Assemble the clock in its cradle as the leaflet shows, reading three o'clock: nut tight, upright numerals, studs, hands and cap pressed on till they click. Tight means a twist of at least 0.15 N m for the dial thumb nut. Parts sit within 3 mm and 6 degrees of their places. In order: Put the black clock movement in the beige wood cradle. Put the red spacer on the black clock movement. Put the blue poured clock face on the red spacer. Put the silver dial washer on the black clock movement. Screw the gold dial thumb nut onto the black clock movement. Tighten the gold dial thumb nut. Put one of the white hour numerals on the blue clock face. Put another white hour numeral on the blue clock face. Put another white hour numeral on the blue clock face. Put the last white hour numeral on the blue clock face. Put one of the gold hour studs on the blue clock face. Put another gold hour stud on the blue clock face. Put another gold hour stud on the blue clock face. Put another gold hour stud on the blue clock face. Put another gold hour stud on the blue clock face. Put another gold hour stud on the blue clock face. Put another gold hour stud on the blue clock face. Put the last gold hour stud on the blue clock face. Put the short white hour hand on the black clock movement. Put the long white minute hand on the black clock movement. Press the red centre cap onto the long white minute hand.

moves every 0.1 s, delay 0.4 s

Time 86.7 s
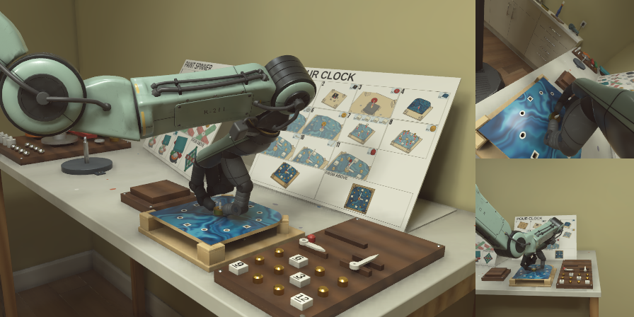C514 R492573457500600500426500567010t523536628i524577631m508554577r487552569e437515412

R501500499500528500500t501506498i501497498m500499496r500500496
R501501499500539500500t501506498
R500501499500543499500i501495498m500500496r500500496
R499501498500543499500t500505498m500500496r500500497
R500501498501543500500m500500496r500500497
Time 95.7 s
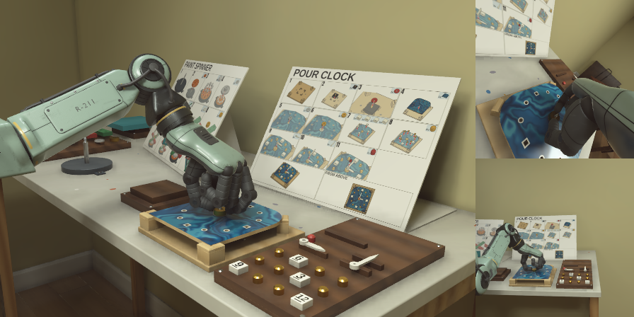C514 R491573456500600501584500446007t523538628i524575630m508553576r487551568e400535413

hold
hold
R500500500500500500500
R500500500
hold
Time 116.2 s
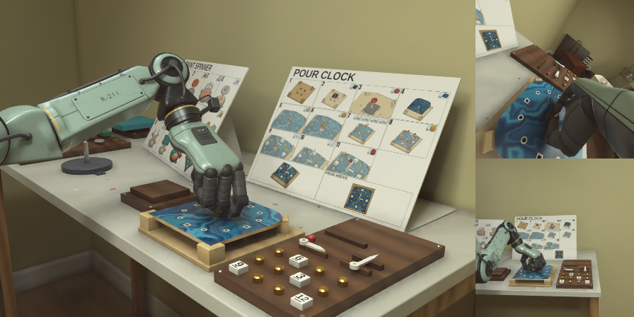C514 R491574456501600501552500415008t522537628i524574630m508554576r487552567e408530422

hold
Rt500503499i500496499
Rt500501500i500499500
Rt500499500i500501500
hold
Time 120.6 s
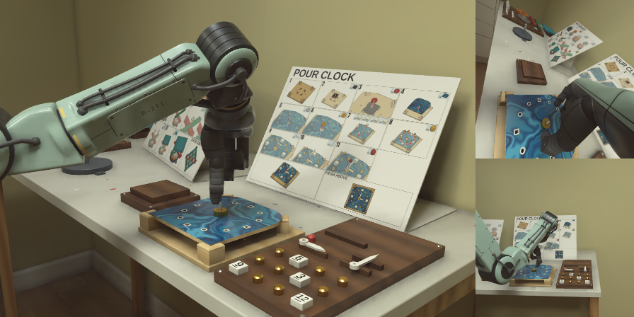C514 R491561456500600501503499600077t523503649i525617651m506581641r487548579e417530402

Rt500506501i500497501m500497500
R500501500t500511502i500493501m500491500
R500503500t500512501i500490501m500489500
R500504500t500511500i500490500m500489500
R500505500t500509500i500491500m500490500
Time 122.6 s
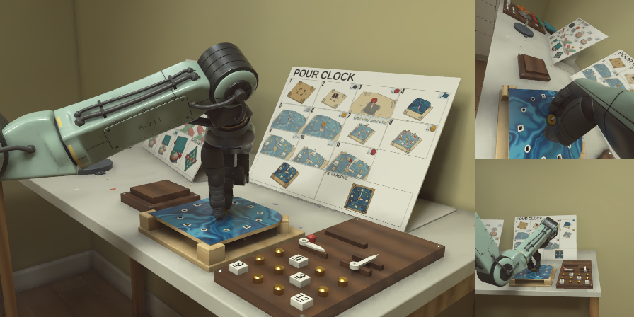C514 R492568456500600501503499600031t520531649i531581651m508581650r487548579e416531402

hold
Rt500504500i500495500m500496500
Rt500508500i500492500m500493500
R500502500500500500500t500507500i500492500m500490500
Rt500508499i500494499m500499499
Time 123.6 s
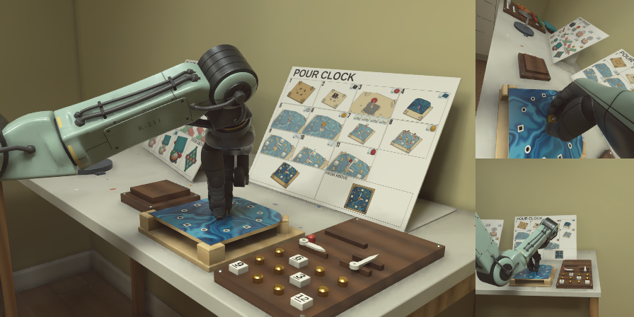C514 R492569456500600500503500600018t520538649i531573650m508576650r487548579e416531402

R499503500500524500500m499484493r500500497
R499503500500535500500r500500497
R499503500500538500500t506530488r500500497
R500504500500537500500i497487495r500501497
R499507500500535500500t505521491r500501497
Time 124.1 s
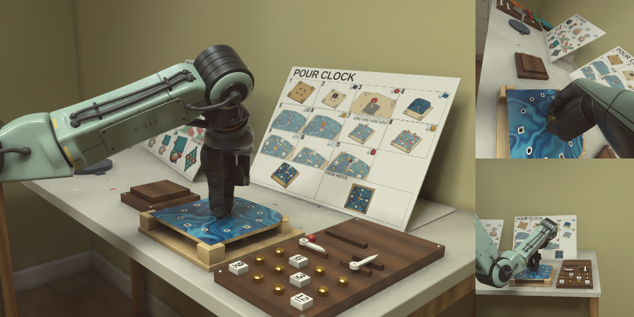C514 R491569456500600500519500598011t518541648i532570649m508573650r487548575e411533401

R499507500499534500500
R499507500499534500500t505519491i497491496m500488494r500501497
R499507500500533500500t504518493i498492497m500489495
R499507500500533500500t504516493i498493497r500501498
R499507500499534501500m501490495r499502499
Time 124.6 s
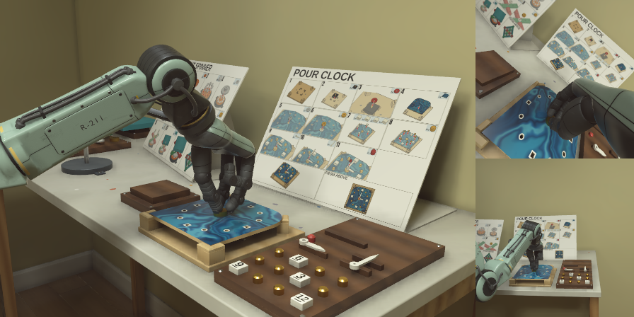C514 R491568456500600500577500564000t518550646i531567648m507571649r487549570e397538400

R499507500499534501500t504515494
R499507500500534501500r500501500
R499507500500535501500
R499507500499537501500
R499507500499539501500t505516493m500488495
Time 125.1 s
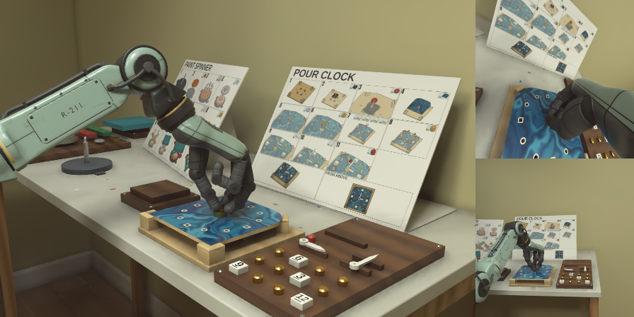C514 R491568456500600501600500507000t518550646i531567648m507571649r486552567e394538404

R499507500499541501500
R499507499499542502500t507517493i497492497
R499506499500543502500t508518493m499486494
R498506498499531501500i497492497
R497506498499514501500
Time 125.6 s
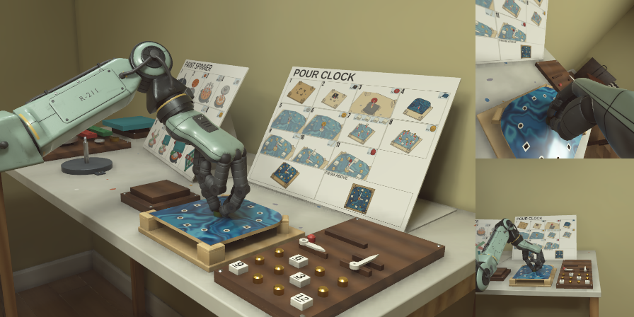C514 R491568457501600501580499441001t514550645i531566648m508573649r486552567e402534416

Ri498494497
hold
R500500500500500500500t511517493
hold
hold
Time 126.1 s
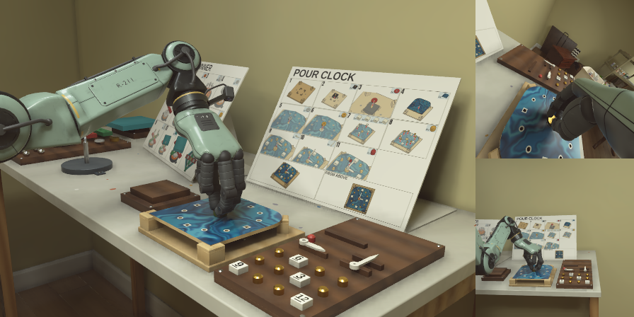C514 R492568457502600500548499412000t511550645i531565648m507574649r486552567e411528425

hold
hold
R500500500500500500500
hold
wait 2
Rt510515494i498495498m500488495
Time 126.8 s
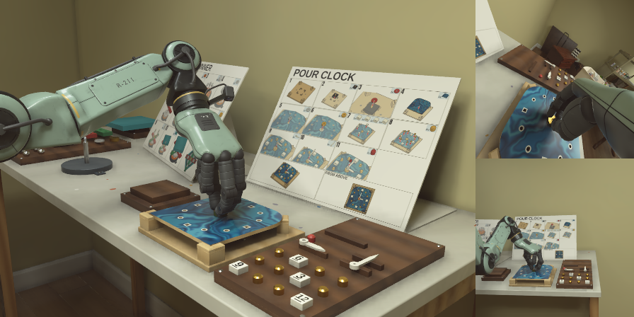C514 R492568457501600500549499413000t511550645i530565648m507573649r486552567e411528425

Rt509504499i499502500m501494497r500498504
Rt508489503i501512502m501504500r500499507
Rt508481504i501516502m501508500r500497510
Rt505480503i501515502m500510501r500498508
Rt502486502i500507501m500506501r500499505
Rt500496500
Rt499501500r500500501
R499500499500498501500i500499500m500499500
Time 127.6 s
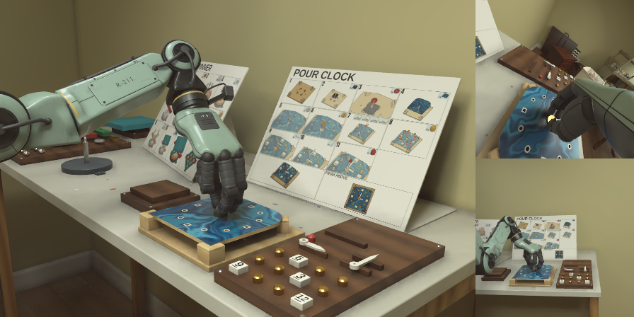C514 R492568457502600500549499413023t519537648i531578650m508579649r487549576e411528425

R497501498500491502500t500501500
R496502498500481501500
R498501498500470500500
R499499498500461500500
R499498499500459500500
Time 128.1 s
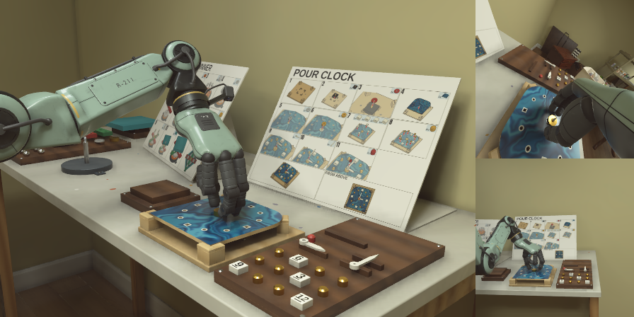C514 R492568457501600500552500414033t519530649i531582650m508582650r487548580e409528423

R500499499501462499500
R500500499501463499500
R500501499501464499500
R500501499501466499500
R500501499501467500500
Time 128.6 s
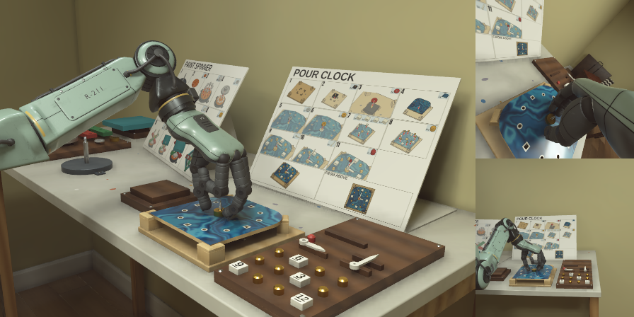C514 R491568456499600499592501462032t519530649i531582650m508582650r487548580e398536410

R501502499501468500500
R501502499501468500500
R501502499500468500500
R501502500500476500500
R500502500501490500500
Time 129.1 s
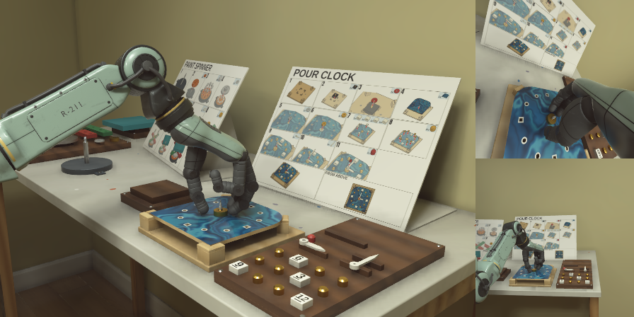C514 R491569456500600500596500527032t519530649i531582650m508582650r487548580e393539402

hold
hold
Ri500499500m500499500
Rt500503500i500495500m500496500
Rt500507500i500492500m500492500
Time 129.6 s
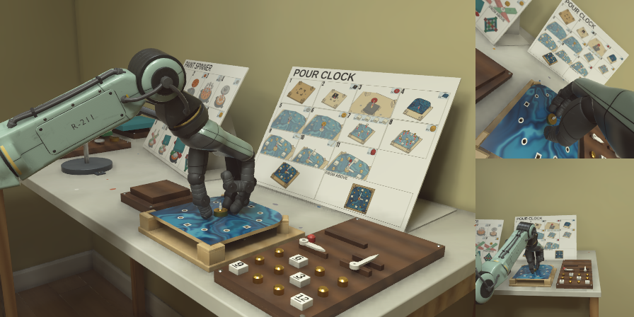C514 R491569456501600500578499562032t520530649i531582650m508582650r487548580e396538400

R500502500500500500500t500510500i500489500m500490500
Rt500512500i500493500m500494500
Rt500505498i499496498m500497498r500500499
Rt502516494i498492496m499493495r500500497
Rt503527489i497486494m499487493r500500496
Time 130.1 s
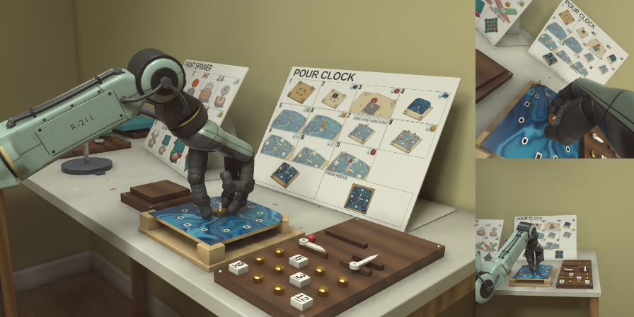C514 R491569456501600500578499562020t520536649i531575651m508575651r487548580e396538400

Rt503527489i497485494
R500501499500509501500t503528489i497483494m499485494r500500497
R500502500500523501500r500500497
R500503500500531500500r500500497
R500504499499534500500t503523491i498487495r500501497
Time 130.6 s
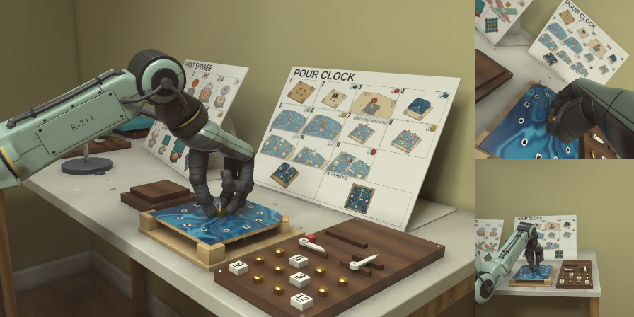C514 R491569456501600500578499562014t520540647i531573650m508573649r487548576e396538400

R499506498499534501500t504520492i498491497r500501497
R499506498499535501500
R499506497499536501500t507520492i498492497m500484493r500501497
R499506497499537501500
R498506496499539501500
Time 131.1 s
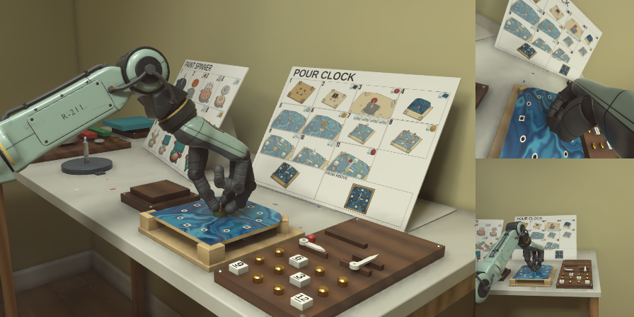C514 R491568457500600501599500514001t516548645i530564647m507573649r487549571e394538403

R498506496499540501500m498483493r500502499
R498506496499540501500
R497506495499540502500t511514495i499499499m498484494
R496506495499539502500t510510497i500503501m498487496
R495506495499527502500t508505499i500506502m498489497r500499501
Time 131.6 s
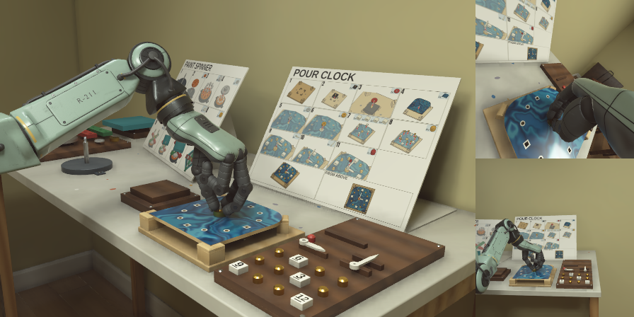C514 R492568458501600501586500449000t510550644i530559646m510575650r486551568e401535414

R495506495500512502500t508500501i501509504m498491498r500498503
Rt505502500m499492497
Rt503503499i501506503r500499503
R501501501500500500500t503505498m500493497
Rt503506498i501505502m500492497
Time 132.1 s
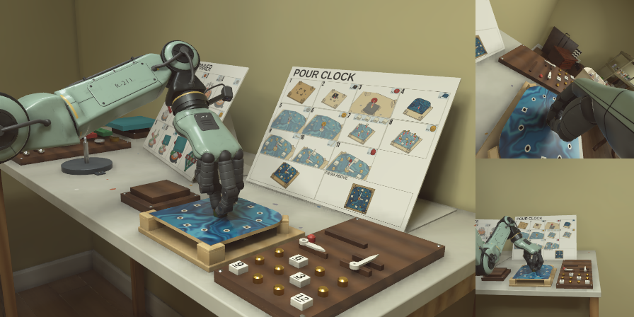C514 R492568457501600500549499413000t516548645i528558645m508573650r487551568e410528424

hold
Rt503508497i501504501m499491496
R500500500500500500500i500503501r500500499
Rt503509497i500502501m499490496
Rt503510496
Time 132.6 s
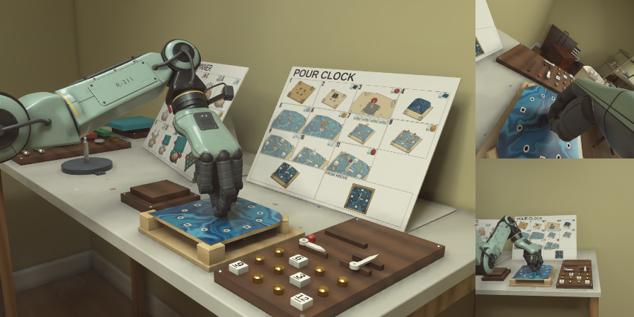C514 R492568457501600501548500412000t519548645i529559645m508573650r487550572e410528424

Rt503511496i500501501m500489496
Rt503512495i500500501m500489495r500501499
Rt503510496i500502501m500490496r500501500
Rt501500499i501510502m500498497r500499503
Rt500487502i502518503m500506499r500499506
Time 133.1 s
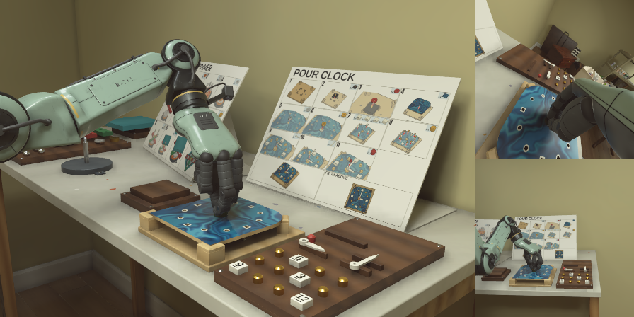C514 R492568457501600500549500413000t519548646i529560646m508572650r487550571e410528424

Rt500482503i502519504m500510500r500499507
Rt500484503i502520504m500510501r500499506
Rt500493502i501511502m500505501
Ri500503500
hold
R500501500500497500500i500498500
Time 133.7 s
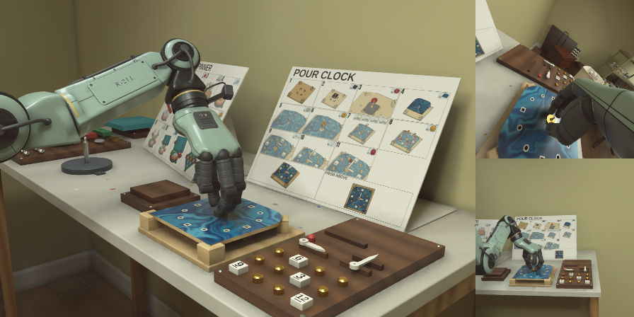C514 R491568457501600500548500413029t519532648i531580650m508581649r487549578e410528424

R499502500499490501500
R499503499500480501500
R499501499500468500500
R499499498500460499500
R499498499500460499500
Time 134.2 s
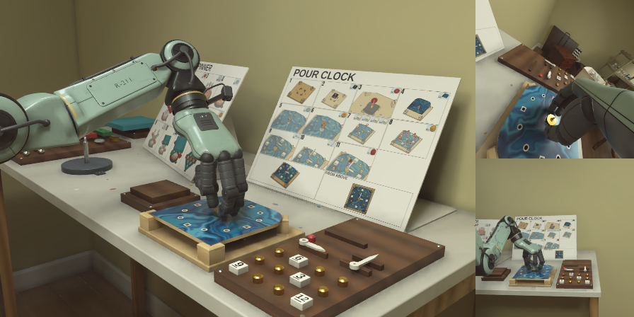C514 R491568457500600500554500416033t519530649i531582650m508582650r487548580e409529423

R500499499501462500500
R500500499501463500500
R500501499501464499500
R500501499501466499500
R500501499501467500500
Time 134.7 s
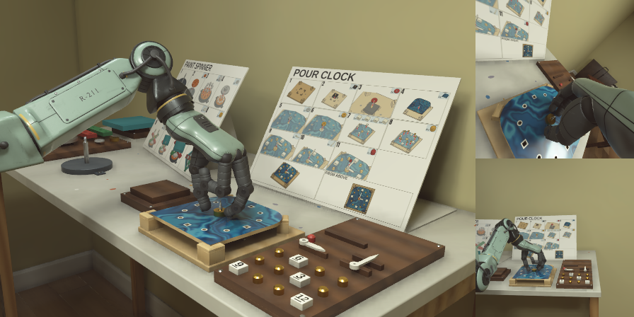C514 R491568456499600500595501470032t519530649i531582650m508582650r487548580e398536410

R501501499501468500500
R501502499501468500500
R501503499501468500500
R500502499501477500500
R500502499t499500499
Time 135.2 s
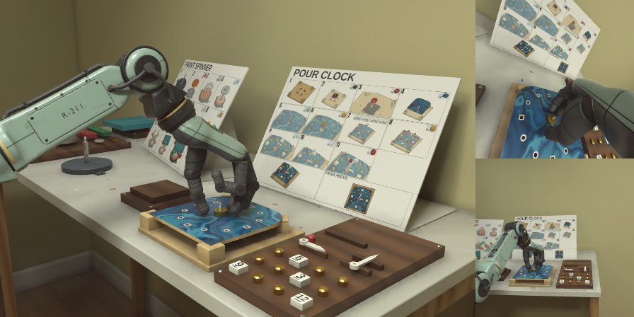C514 R491569456500600500594500534032t519530649i531582650m508582650r487548580e394539402

hold
R500502500500500500500
Rt499499500
Ri500499500m500499500
Rt499503500i500495500m500496500
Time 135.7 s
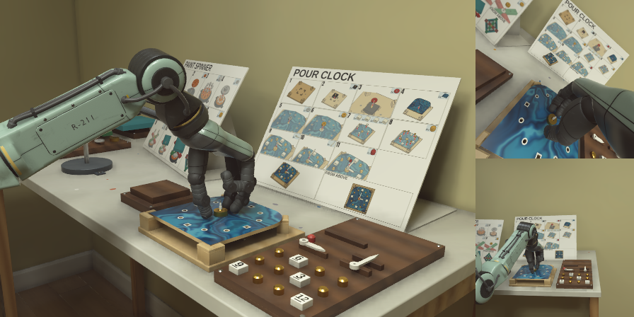C514 R491569456500600500578500562032t520531649i531582650m508582650r487548580e396538400

Rt500506500i500492500m500492500
Rt500510500i500489500m500490500
Rt500511500i500494500m500495500
Rt500504500i499497499m500499499
Rt501510496i498493497m499494497r500500498
Rt502521491i497486494m499488494r500500496
Rt503528488i497483493m499485493
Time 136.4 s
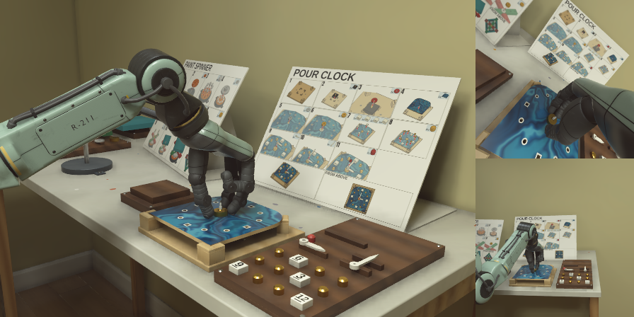C514 R491569456501600500578499562018t520537649i531574651m508574650r487548580e396538400

R500502499500510500500i498484494r500500496
R500502499500524500500t503528489i498484494m499486494r500500497
R499502500500532500500r500500497
R500503499499534500500t503525491i497486495m500485494r500501497
R499506499499534501500
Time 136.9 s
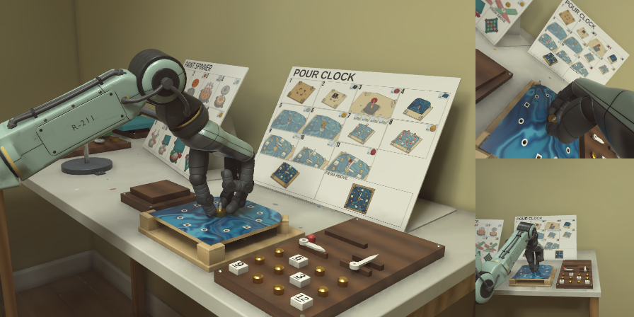C514 R491569456500600500579500561014t520539647i531572649m508573649r487549576e395538400

R499506498499535501500r500501497
R499506498499535501500t506520492i498492497r500501497
R499506497499537501500
R498506497499539501500
R498506497499540502500m498484493r500501499
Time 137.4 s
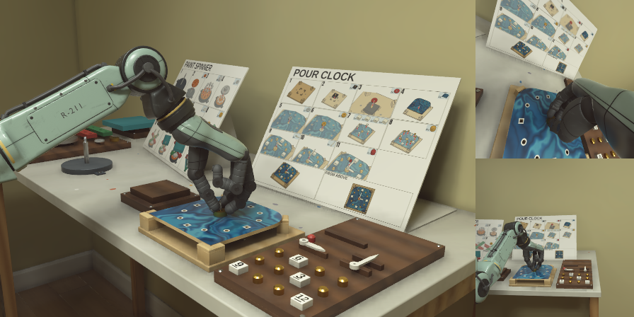C514 R491568457501600501600499506001t515548645i530563647m509573649r487550571e394538405

R498505496499540502500t513520493i498493498m498480493
R497505496499540502500t514517495i498495499m498481494
R497505496500538501500t513513497i499499500m498483495
R496505496500525501500t512507498i500504501m498485495r500500501
R496505496499511502500t511502500i501507502m498487496
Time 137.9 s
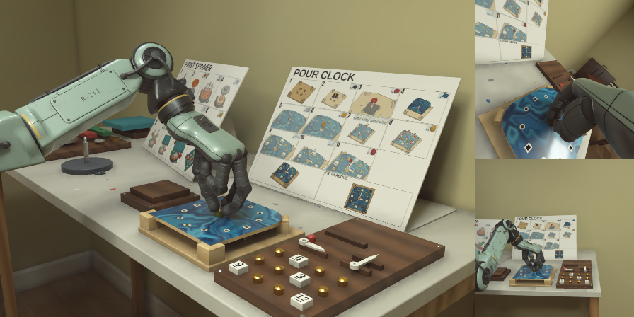C514 R492568458501600501581500441000t508550644i530559646m509575649r487551568e404533418

Rt510497502i501510504m499489497r500499502
R495506496t507496502i502512505r500499503
Rt506496502i501509504m500491498r500499504
Rr500499504
Rr500499503
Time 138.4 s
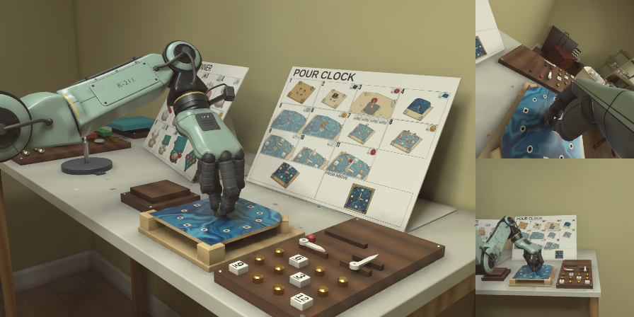C514 R493568458501600500548499412000t513549645i529556645m508576651r487551569e411527425

hold
hold
R495504496t504497502i501508504m499492498r500500501
R495503496t502499500i501503501m500497499
R495503496t499500500i500500499m500501500r500500499
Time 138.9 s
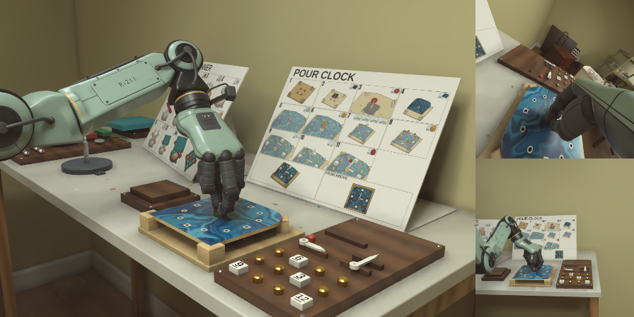C514 R493568458501600500548500412000t515549645i529556645m509576651r487549574e411527425

Ri500501500r500500499
R495503496t500499500m500501500
Rt500498500i500502501m500501500
R499503499500500500500t500497500i501504501m500502500
Rt501491501i502513502m500505499r500500501
Rt503482503i504525505m500506499r500499503
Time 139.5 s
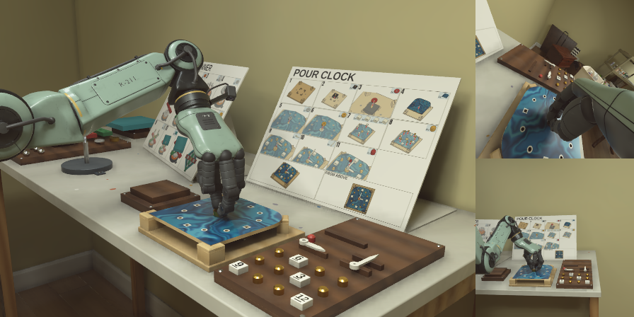C514 R492568457500600500548500412000t514548645i529556645m509577651r487549574e411527425

Rt505479503i503527505m499504499r500499504
Rt504489502i502531505m499500499r500500504
Rt502500501i500527505m500497500
R500501499500498500500i499506502m500498500
R499497500500494500500t500503500i499492500r500500501
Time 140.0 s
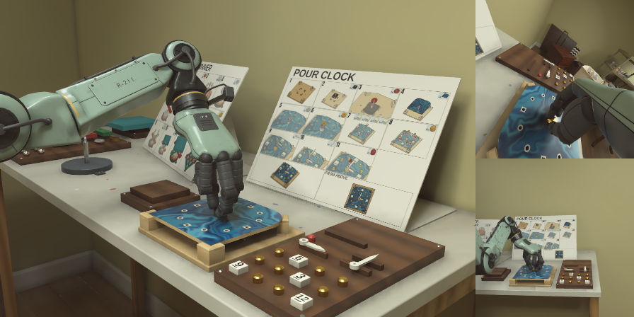C514 R491568457501600500548500412020t516535647i530566645m509583650r487548576e411527425

R499497500500482500500i500489500
R500498499500467500500i500493500
R499499498500459500500i500497500
R500499499501459500500
R500500499501460500500
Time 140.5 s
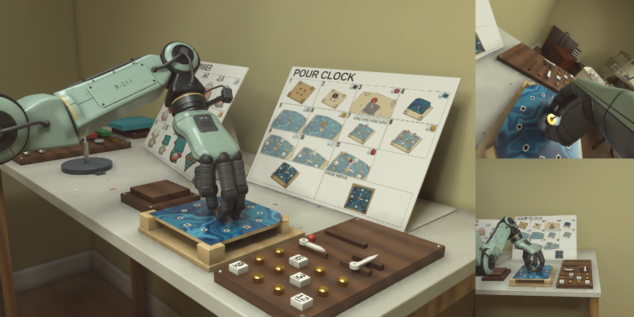C514 R491568457500600500554500416033t519531649i530586650m508581650r487549579e408530422

R500501499501462499500
R500502499501464499500
R501502499501465499500
R501502499501466499500
R501503499501467500500
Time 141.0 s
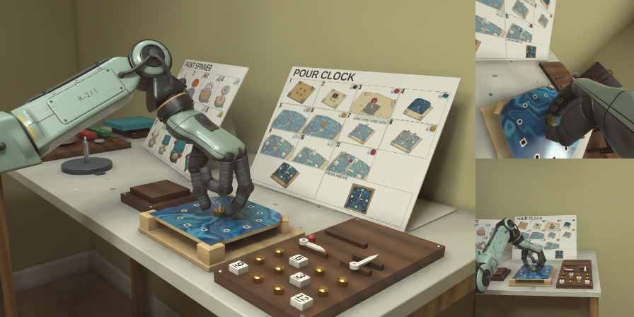C514 R491568456499600500597501475031t519531649i531581650m508581650r487549580e396537408

R501503499501475500500
R501502500
R499503500500498500500
hold
hold
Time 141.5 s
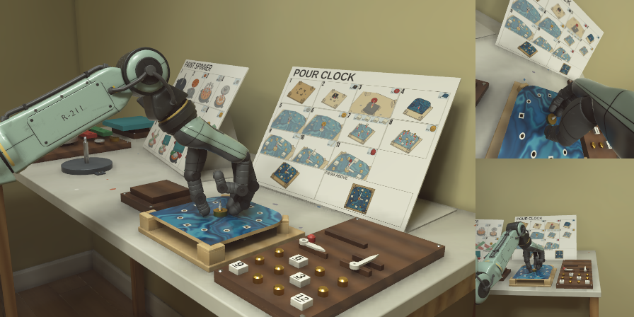C514 R491569456500600500593500538031t519531649i530581650m508581650r487549580e394539401

hold
Rt500502501i500495500m500496500
Rt500506501i500492500m500492500
R500503500t500509500i500489500m500490500
Rt500506500i500494500m500494500
R501504500500500500500t500508499i500499499m500500499
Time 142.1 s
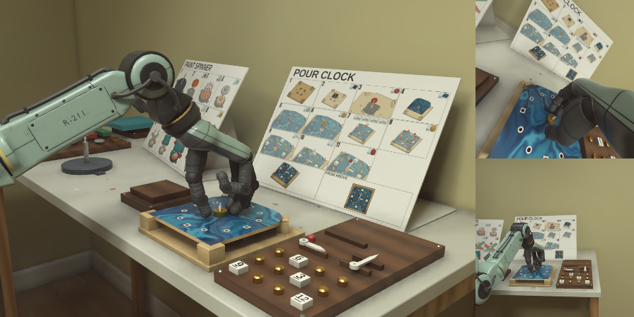C514 R491569456500600500590500543030t519532648i530582650m508581650r487549580e394539401

Rt501506498i499495498m500496498
Rt502518494i499489497m499490496r500500497
Rt503527490i498483495m499485494r500500496
R499503500500508500500t503530488i497482494m499484493
R499503500500521500500r500500497
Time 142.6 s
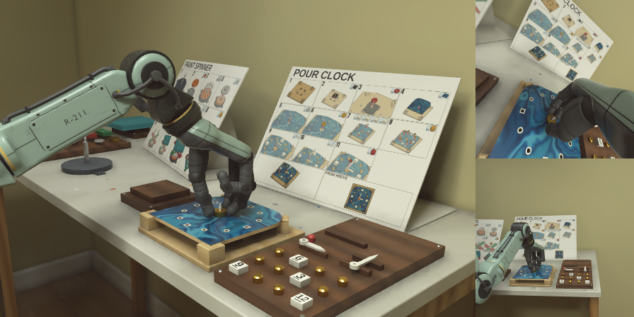C514 R491569456500600500590500543018t519537650i531574650m508575650r487549580e394539401

R499503501500530501500r500500497
R499503500500534501500r500500497
R499505500499535501500t504523492r500501497
R498507499499536501500t505519493i498490496r500501497
R498506498499536501500
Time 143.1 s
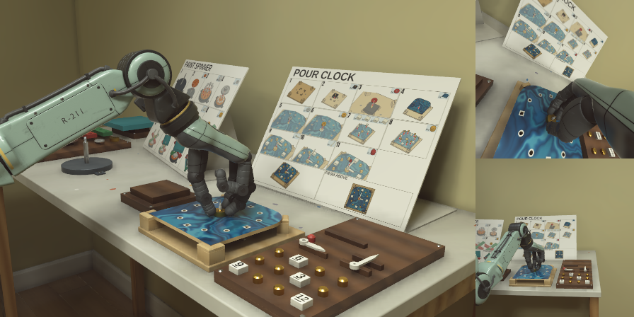C514 R491569456500600501597499524011t518541648i532571650m508572650r487549575e393539403

R498506498499524501500i498492497m499486494r500501497
R498506497499510501500t510514494i498494497m499487494
Rt510512496i498496498m499488495r500501498
Rt510510497i498497499m500489496r500501499
Rt510509498
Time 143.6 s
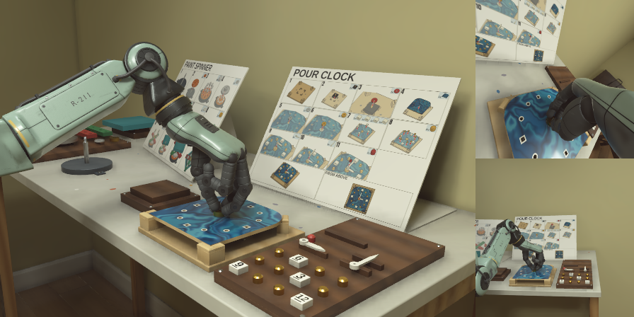C514 R492568457501600501594500466000t512550645i531564648m508573650r487550571e398536410

Ri498498499
Rt510508498m499490496
Rt510507498i498499499
Rt508505499i499499499m499492497
R498504496t503502500i500499500m500497499
R498502496t500499500i501500500m501500500
Ri500501500
R498502497t500498500m500501500
Ri499502500
